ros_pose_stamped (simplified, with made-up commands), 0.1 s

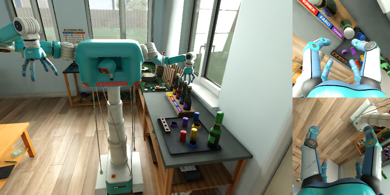R 366 -317 548, 0 0 -100, 0 100 0, 126, tips 0 -73 123, 72 0 123, 0 72 123, -72 0 123. L -43 619 324, -1 -1 -100, 2 100 -1, 70, tips 0 42 123, 42 0 123, 0 -42 123, -42 0 123. Base. Camera 1176 82 793, -89 14 -44, 14 99 2
right_pose: {position: {x: 0.3663, y: -0.3171, z: 0.5480}, orientation: {x: 0.000, y: -1.000, z: 0.000, w: 0.000}}
right_gripper: {position: 0.1261}
right_thumb: {thumb_x: 0.0000, thumb_y: -0.0726, thumb_z: 0.1232}
right_index: {index_x: 0.0724, index_y: 0.0000, index_z: 0.1233}
right_middle: {middle_x: 0.0000, middle_y: 0.0724, middle_z: 0.1233}
right_ring: {ring_x: -0.0724, ring_y: 0.0000, ring_z: 0.1233}
left_pose: {position: {x: -0.0430, y: 0.6191, z: 0.3239}, orientation: {x: -0.012, y: -1.000, z: 0.005, w: 0.006}}
left_gripper: {position: 0.0702}
left_thumb: {thumb_x: 0.0000, thumb_y: 0.0419, thumb_z: 0.1233}
left_index: {index_x: 0.0419, index_y: 0.0000, index_z: 0.1231}
left_middle: {middle_x: 0.0000, middle_y: -0.0416, middle_z: 0.1233}
left_ring: {ring_x: -0.0419, ring_y: 0.0000, ring_z: 0.1234}
base: {forward: 0.0000, left: 0.0000, turn_left: 0.000}

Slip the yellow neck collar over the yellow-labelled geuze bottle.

right_pose: {position: {x: 0.3665, y: -0.3168, z: 0.5481}, orientation: {x: 0.000, y: -1.000, z: 0.000, w: 0.001}}
right_thumb: {thumb_x: 0.0000, thumb_y: -0.0725, thumb_z: 0.1232}
right_index: {index_x: 0.0723, index_y: 0.0000, index_z: 0.1233}
right_middle: {middle_x: 0.0000, middle_y: 0.0723, middle_z: 0.1233}
right_ring: {ring_x: -0.0723, ring_y: 0.0000, ring_z: 0.1233}
left_pose: {position: {x: 0.0008, y: 0.6232, z: 0.2928}, orientation: {x: -0.006, y: -1.000, z: 0.005, w: 0.005}}
left_gripper: {position: 0.0707}
left_thumb: {thumb_x: 0.0000, thumb_y: 0.0417, thumb_z: 0.1234}
left_index: {index_x: 0.0423, index_y: 0.0000, index_z: 0.1231}
left_ring: {ring_x: -0.0423, ring_y: 0.0000, ring_z: 0.1234}
